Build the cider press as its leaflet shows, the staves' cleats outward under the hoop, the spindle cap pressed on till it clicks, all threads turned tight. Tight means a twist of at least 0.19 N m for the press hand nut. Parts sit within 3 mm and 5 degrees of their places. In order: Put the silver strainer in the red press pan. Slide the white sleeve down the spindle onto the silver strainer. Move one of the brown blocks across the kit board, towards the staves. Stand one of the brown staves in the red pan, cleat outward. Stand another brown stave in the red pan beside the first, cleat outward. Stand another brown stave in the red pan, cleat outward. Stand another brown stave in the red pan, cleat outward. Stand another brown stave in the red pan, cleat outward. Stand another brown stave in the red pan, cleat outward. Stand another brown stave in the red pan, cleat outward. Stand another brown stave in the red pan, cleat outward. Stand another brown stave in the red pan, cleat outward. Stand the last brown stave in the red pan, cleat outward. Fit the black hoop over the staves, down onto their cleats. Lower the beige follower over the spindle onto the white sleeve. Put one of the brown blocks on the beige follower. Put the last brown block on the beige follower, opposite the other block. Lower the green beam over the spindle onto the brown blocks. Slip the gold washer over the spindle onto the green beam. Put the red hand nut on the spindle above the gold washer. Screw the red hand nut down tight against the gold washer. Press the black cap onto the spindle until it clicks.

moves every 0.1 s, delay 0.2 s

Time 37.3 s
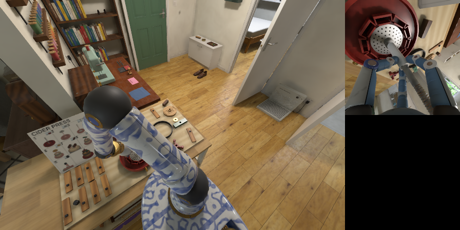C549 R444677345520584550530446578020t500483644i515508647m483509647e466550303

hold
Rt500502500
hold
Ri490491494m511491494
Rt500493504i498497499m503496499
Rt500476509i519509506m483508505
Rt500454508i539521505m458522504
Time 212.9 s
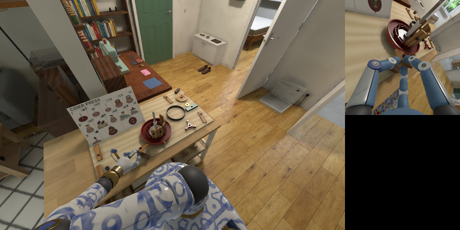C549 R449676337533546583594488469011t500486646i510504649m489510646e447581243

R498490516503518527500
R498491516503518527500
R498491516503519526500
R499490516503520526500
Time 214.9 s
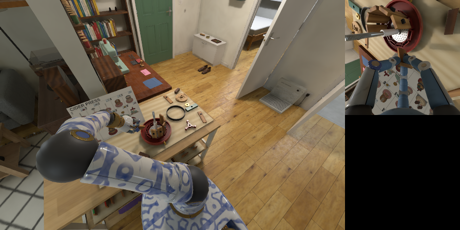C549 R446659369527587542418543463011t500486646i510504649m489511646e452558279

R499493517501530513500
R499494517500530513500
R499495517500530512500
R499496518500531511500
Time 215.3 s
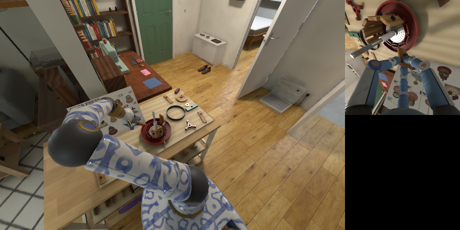C549 R445656377525592531403523510011t500486646i510504649m489511646e451561289

R499498518500531510500e494515521
R499499518500531509500e494516522
R500499518500532509500e496516524
R499499519499532508500
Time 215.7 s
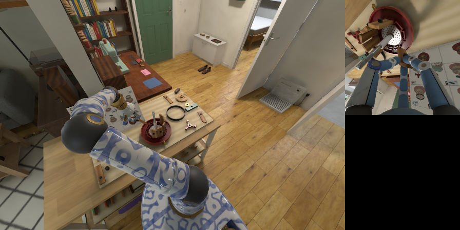C549 R444654384523595520415509552011t500486646i510504649m489511646e449566297

R499500519499532507500
R499500518499532506500
R500500517499531505500
R500500516499528503500
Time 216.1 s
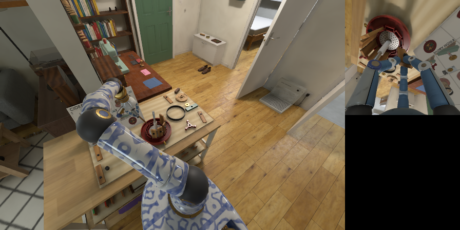C549 R444654391521597510443504582011t500486646i510504649m489511646e448572306

R499505512500522500500
R497513507500514495500
R496519502501507491500
R496523498501502489500
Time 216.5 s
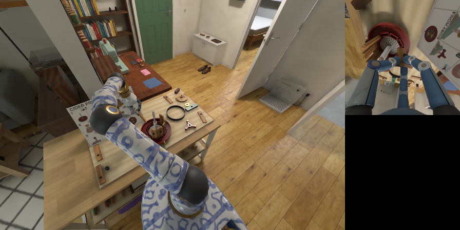C549 R443657397523597501479504598011t500486646i510504649m489511646e449582318

R497518497501500491500e490524499
R499509498
hold
hold
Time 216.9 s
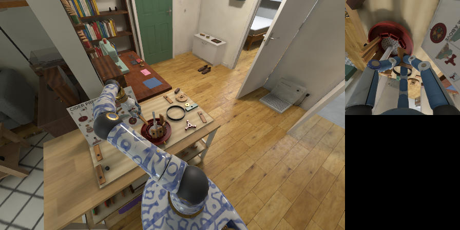C549 R442664396535594502481505598011t500486646i510504649m489511646e446591319

hold
hold
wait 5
R500490501
R498481501
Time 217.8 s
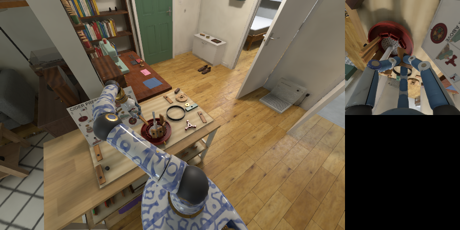C549 R442664396534594502481505598011t500486646i510504649m489511646e445591318

R493476502
R487476504500499500500
R485480504500497499500
R486487501499494499500
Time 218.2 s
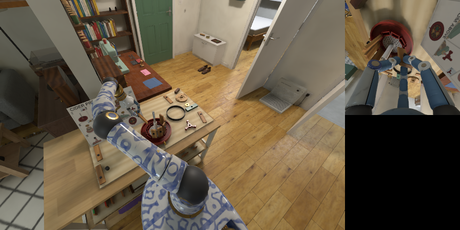C549 R440656397534594502481505598011t500486646i510504649m489511646e447588320

R492493495499488499500
R498497488498481498500
R502499482498474497500
R503500479498471495500e489482460
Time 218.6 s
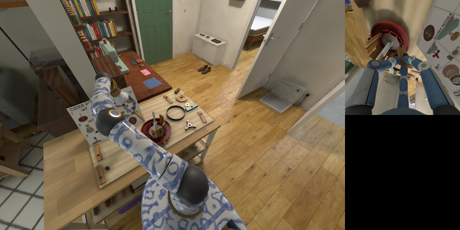C549 R436651396535593505468507595011t500486646i510504649m489511646e446586317

R504500478497470494500e491484459
R504500478497469493500
R504500479497469491500
R503501479497470490500
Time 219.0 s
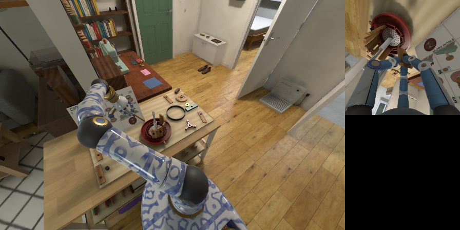C549 R437651389536592515437512577011t500486646i510504649m489511646e443580304

R503503479497471489500
R504505479497471489500
R504506479496471488500
R503507480496471486500e501495473
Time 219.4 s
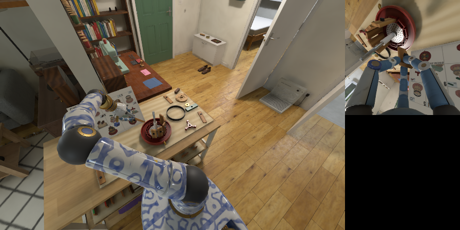C549 R439652380538588528413525541011t500486646i510504649m489511646e443573290

R503509480496472485500e500498473
R503510481496473485500e501499475
R503510481496474484500
R503511482496474484500
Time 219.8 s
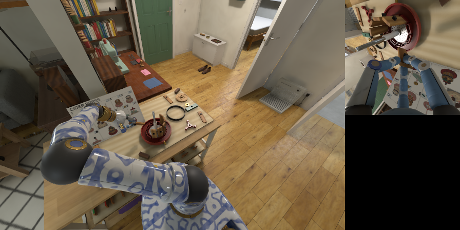C549 R440655372540582540410544501011t500486646i510504649m489511646e444570279

R503511481496474483500
R504511481496475482500
R504511481496476480500
R504512481496477480500
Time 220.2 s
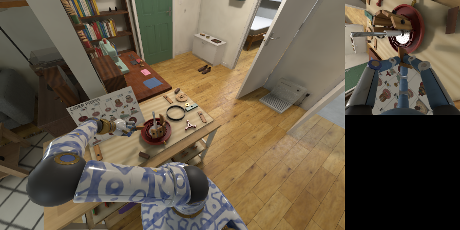C549 R442660365541576551429562465011t500486646i510504649m489511646e445569270

R503512482496477479500
R503511482495478478500e498512477
R503511481495479477500
R504512481496479477500
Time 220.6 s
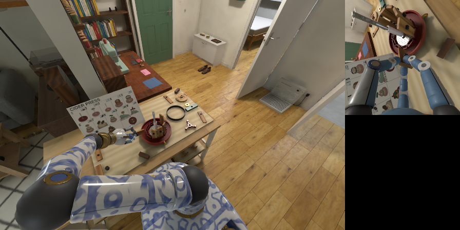C549 R443664357542567561466574442011t500486646i510504649m489511646e445572261

R504512481496480477500
R504511481495481476500
R503511482495482475500
R504512482495482474500
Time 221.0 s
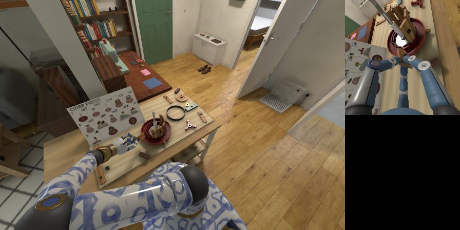C549 R445669350543557570511574433011t500486646i510504649m489511646e444578252

R504512482495483474500
R504512481495484473500
R504512481495485473500
R504512482496486473500e500517488
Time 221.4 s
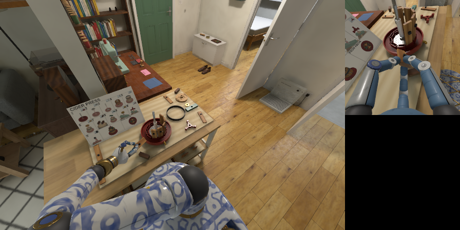C549 R446674341543545578558552438011t500486646i510504649m489511646e445585244

R504511484496488474500e500517489
R503510486496490476500
R503512490497493483500
R503515496498496489500
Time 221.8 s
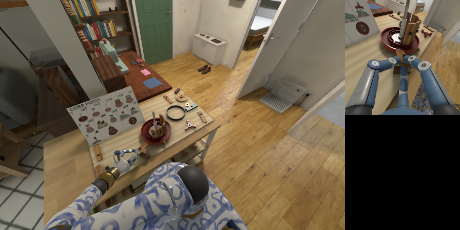C549 R448678334542534584584520450011t500486646i510504649m489511646e445591240

R503519501
R502520504
R502513503500500500500
R501505501
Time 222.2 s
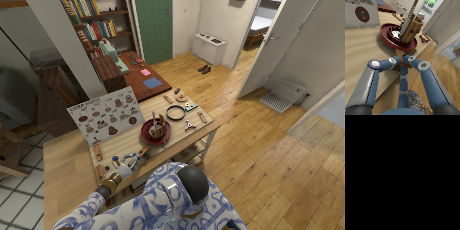C549 R449684333542530586589507454011t500486646i510504649m489511646e443597240

hold
hold
hold
hold
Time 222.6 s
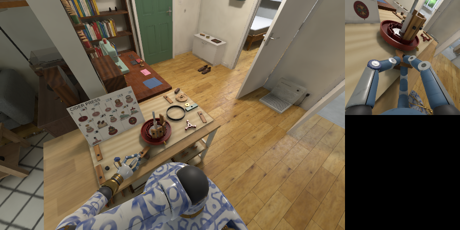C549 R449688333542530586589507454011t500486646i510504649m489511646e442600241

hold
R500506500504501499500
R500512501507502498500
R500515502508502498500
R501514503506502499500
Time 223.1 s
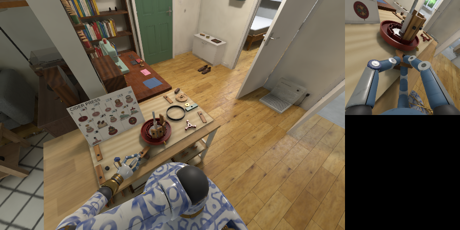C549 R449689333543526586588508454011t500486646i510504649m489511646e441605241

R502512504
R502509505501500500500
R502505504
hold
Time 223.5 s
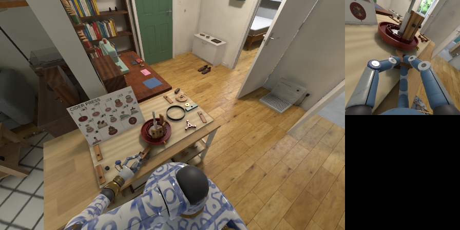C549 R450694335546519587587510452011t500486646i510504649m489511646e440613242

hold
hold
Rt500493498i506503500m494503499
hold
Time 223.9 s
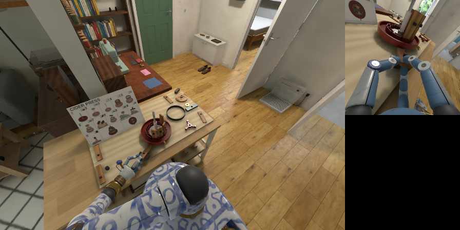C549 R450695336545519587587510452011t500486646i510504649m489510646e440614242

Rt500493498i506503500m495504499
Rt500487501i505504500m493504500
Rt500488502i505504499m491504501
Rt500492502i505505499m490503501
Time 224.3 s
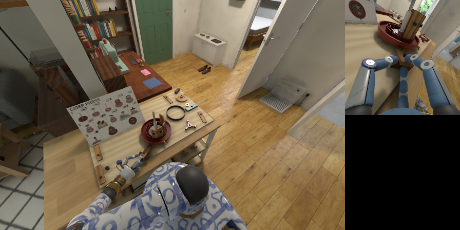C549 R450695336545519587587510452024t500479644i516507649m484514645e440614242

Rt500497502i505504499m492501502
Rt500499501i505504499
Ri506504499
Ri506504499
